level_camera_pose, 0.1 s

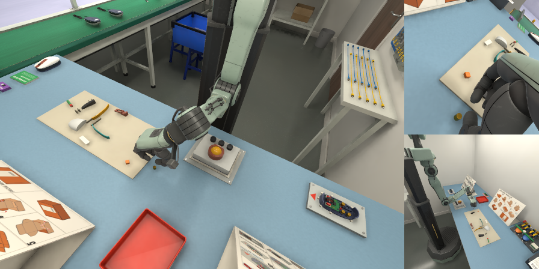R -103 574 345, 1 100 0, -94 1 35, 6, tips 22 38 129, 24 75 130, 8 52 90, -13 48 80. Base. Camera 621, 9 76 64, 99 -11 0
R474644336501600500406501535006t500500500i500500500m500500500r500500500 B500500500

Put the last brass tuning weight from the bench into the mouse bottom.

R474646337500600500407500536006t500500499
